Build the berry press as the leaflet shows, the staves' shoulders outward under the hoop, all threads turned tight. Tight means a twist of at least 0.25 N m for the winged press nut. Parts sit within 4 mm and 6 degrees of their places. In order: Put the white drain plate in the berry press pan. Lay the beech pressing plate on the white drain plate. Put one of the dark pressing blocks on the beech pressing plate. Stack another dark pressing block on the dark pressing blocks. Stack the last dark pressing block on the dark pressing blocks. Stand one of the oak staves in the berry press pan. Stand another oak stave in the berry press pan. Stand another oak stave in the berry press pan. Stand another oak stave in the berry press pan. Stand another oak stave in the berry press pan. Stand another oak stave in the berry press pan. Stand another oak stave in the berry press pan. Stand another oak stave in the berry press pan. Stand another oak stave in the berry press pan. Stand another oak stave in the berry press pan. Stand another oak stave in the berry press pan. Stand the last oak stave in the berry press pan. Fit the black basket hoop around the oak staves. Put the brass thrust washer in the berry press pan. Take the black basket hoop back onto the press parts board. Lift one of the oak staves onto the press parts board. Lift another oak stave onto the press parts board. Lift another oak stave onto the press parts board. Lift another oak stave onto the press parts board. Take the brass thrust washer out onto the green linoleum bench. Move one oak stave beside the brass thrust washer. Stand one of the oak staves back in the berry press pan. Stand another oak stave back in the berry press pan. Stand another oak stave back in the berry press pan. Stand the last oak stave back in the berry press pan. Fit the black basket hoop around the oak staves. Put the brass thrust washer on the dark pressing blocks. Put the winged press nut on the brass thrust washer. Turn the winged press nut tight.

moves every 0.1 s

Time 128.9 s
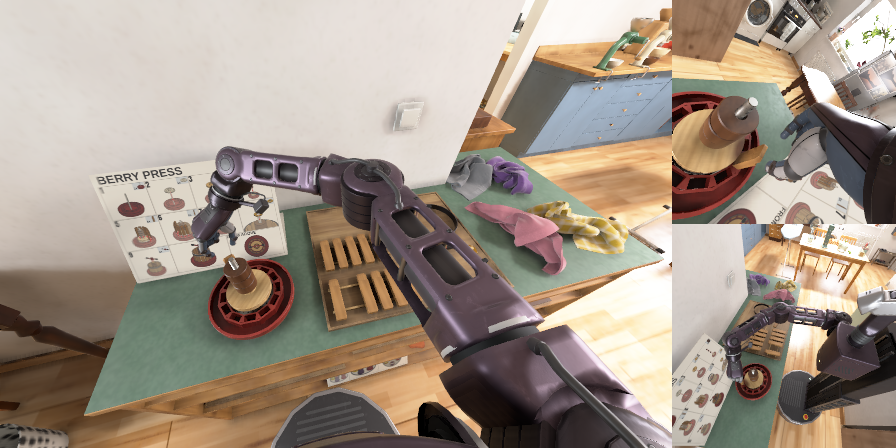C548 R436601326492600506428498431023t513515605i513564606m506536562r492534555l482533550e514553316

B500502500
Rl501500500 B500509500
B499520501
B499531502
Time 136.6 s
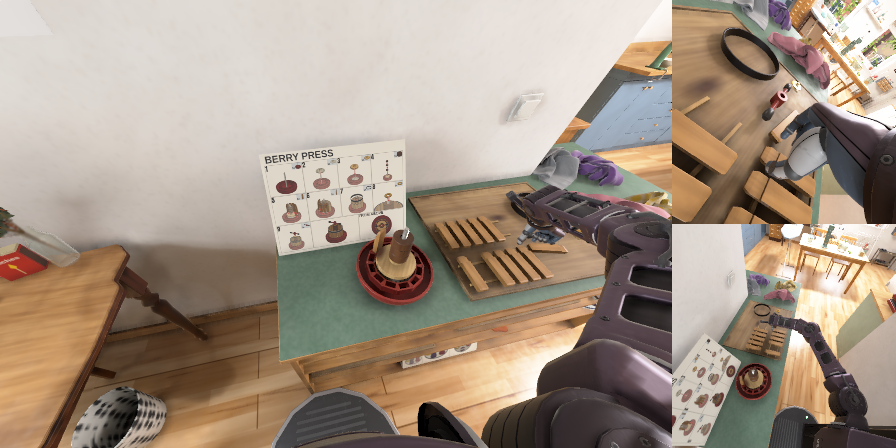C548 R642629356500600500598500521023t513515605i513564606m506536562r492534555l482533550e601558290

R503520504500501499500
R502518500
R501513497
R501507493
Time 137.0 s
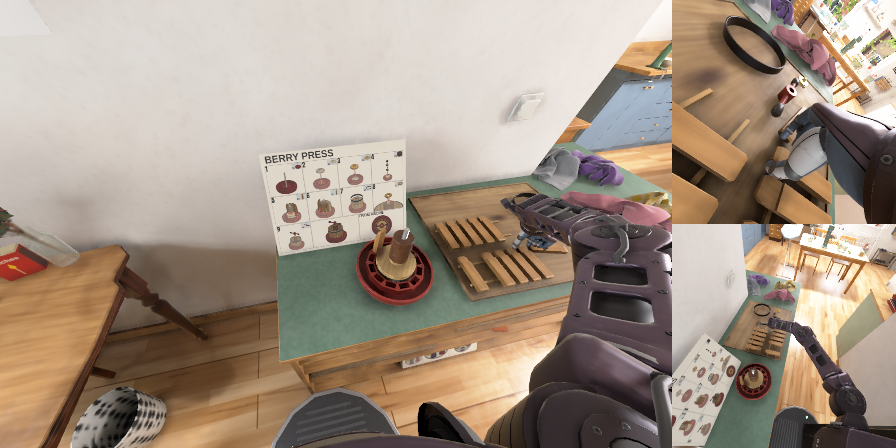C548 R644636356500600500598500520023t513515605i513564606m506536562r492534555l482533550e597563293

R501504491
R500501491
R500499493
hold
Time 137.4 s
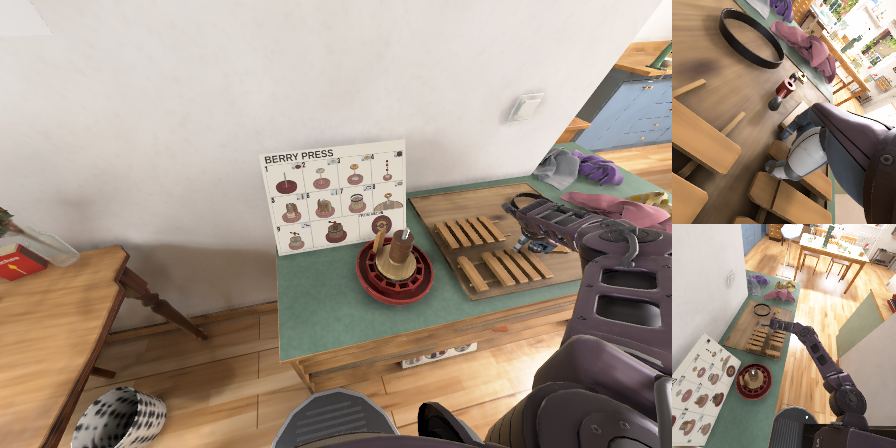C548 R644637354500600500598500520023t513515605i513564606m506536562r492534555l482533550e599562291

R499499498
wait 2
R499499499
Rt500505500i500494500
hold
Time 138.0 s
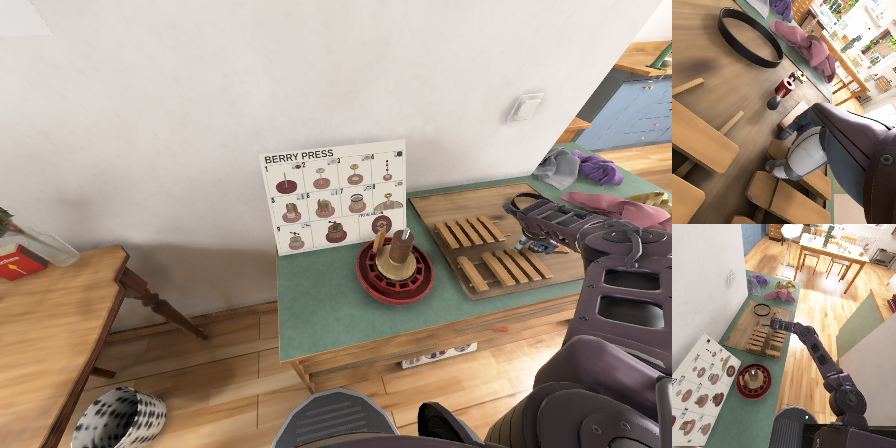C548 R644637353500600500598500520019t513517605i513561606m506536562r492534555l482533550e599562291

Rt500505500i500494500
Rt500505500i500494500
Rt500505500i500494500
Rt500501499i500497499
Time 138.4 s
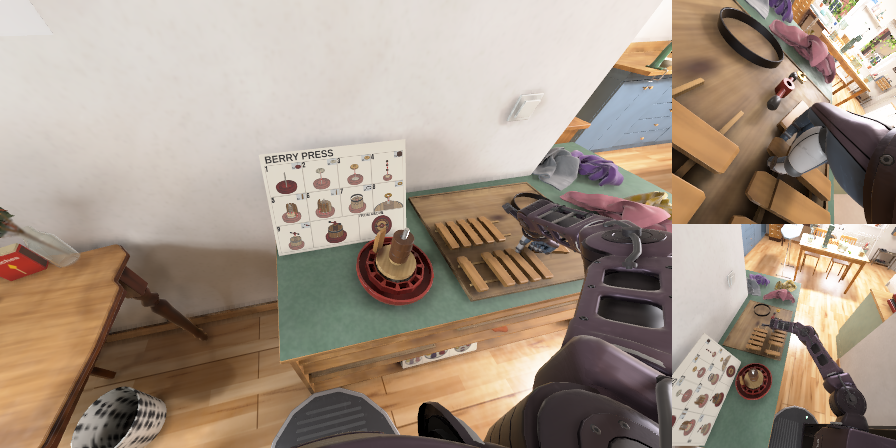C548 R644637353500600500598500520013t513521605i513556606m506536562r492534555l482533550e599562291

Rt500503499i501496499m500500499r500500499l500500499
R499496498m500500498r500500498
R499492498t500505499i500496499l500500498
R500486496m500500498r500501498
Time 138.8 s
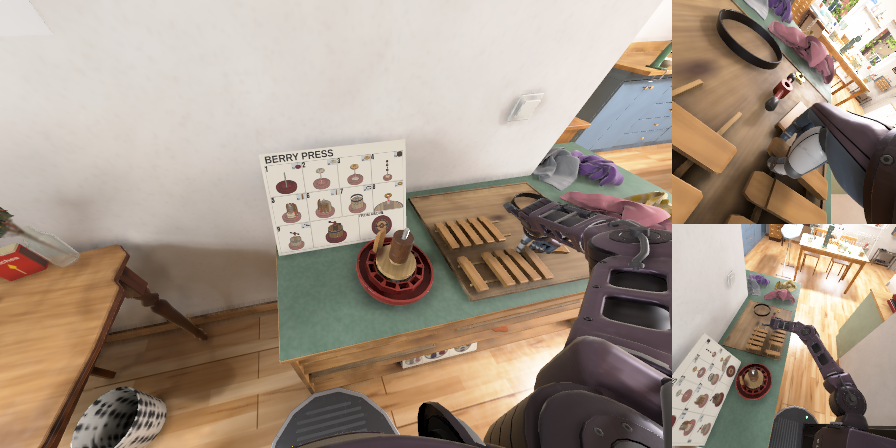C548 R644636353500600500598500520013t513520604i513556606m506536560r492534554l482533548e600561290

R499481495
R501475491499500500500
R501469488498500500500e513481483
R501466485497498499500
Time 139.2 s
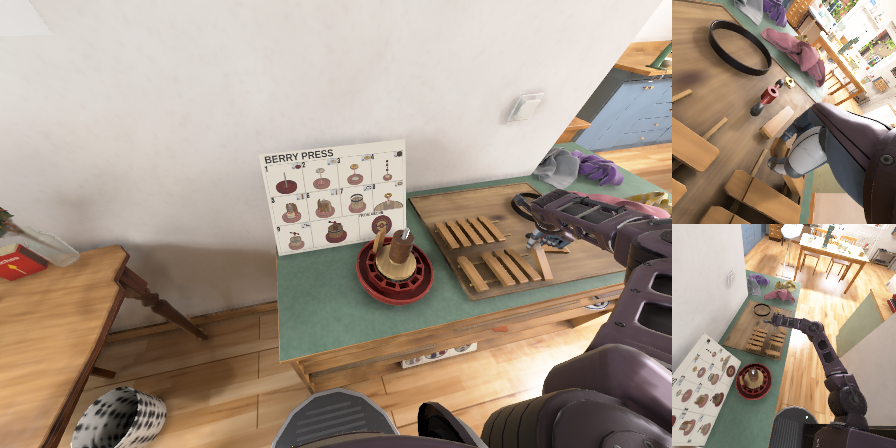C548 R645627350501600499598500520013t513521604i512556605m506536559r492534553l482533548e604556285

R501464483496495499500
R502462482495489499500
R502461483494484499500
R502463485494482498500
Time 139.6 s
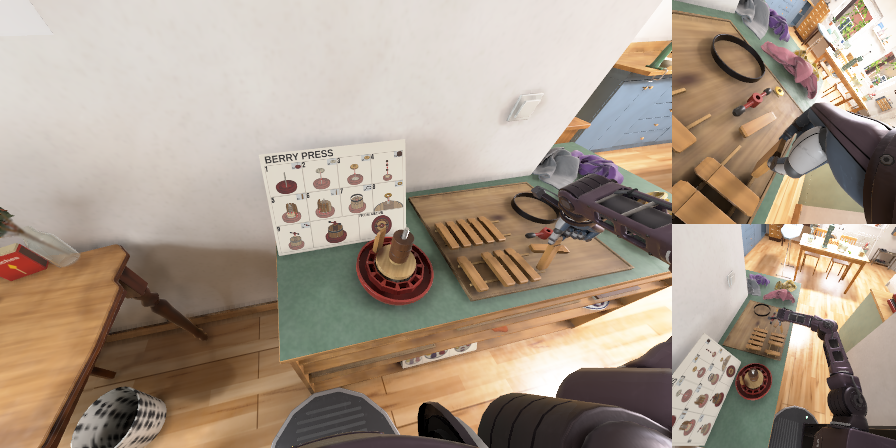C548 R646611343503600492594499535013t513521604i512556605m506536559r492534553l482533548e611552274

R501468487494482498500
R500477491496485498500
R499484494497489499500
hold
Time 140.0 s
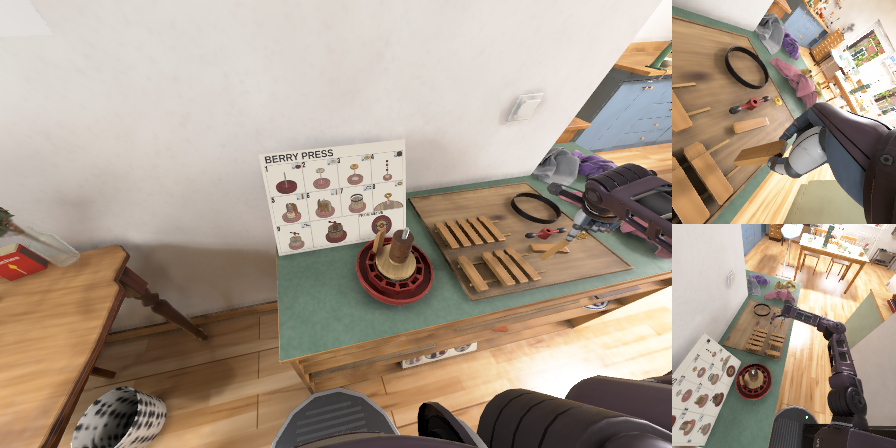C548 R647603340507599488585500552013t513521604i512556605m506536559r492534553l482533548e614552265

R499496499
hold
hold
hold
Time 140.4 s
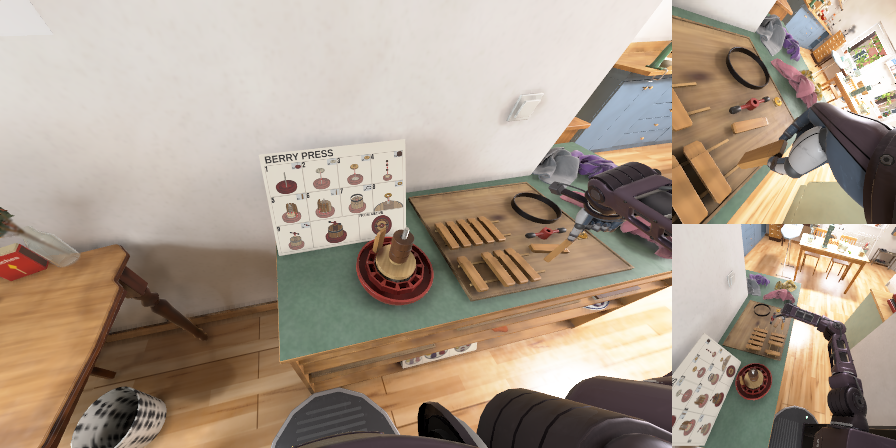C548 R647602340507599488585500552013t513521604i512556605m506536559r492534553l482533548e614552265

R493499500500495500500t500508498i501492498r500500499l500501499
R485499501500490500500t501513497i502487496m500500498r500500498l500501498
R473499502500481500500t501513497m500500497r500500498
R463498503500473499500r500500498l500501498
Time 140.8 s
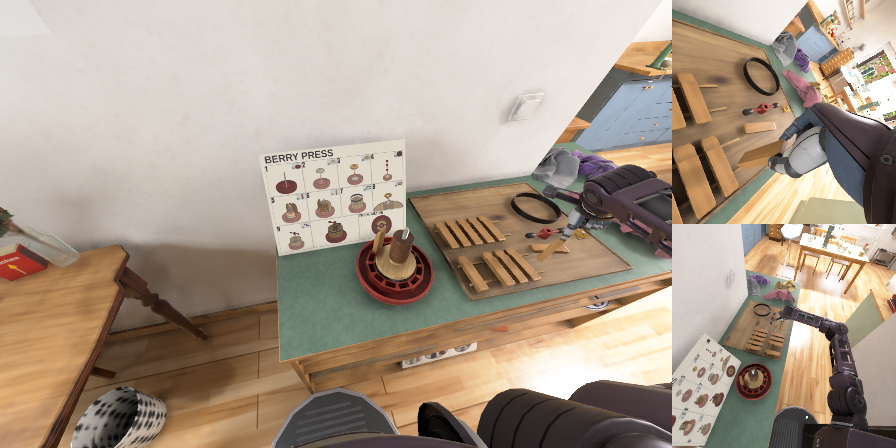C548 R640602341510599489575500566012t512521604i513555605m506537557r492534551l482534546e615553262

R453497504500465499500m500500497r500500498
R447497505500461500500r500500498l500501498
R444498505499458500500
R442497505500457500500m500501498r500501498l500500498
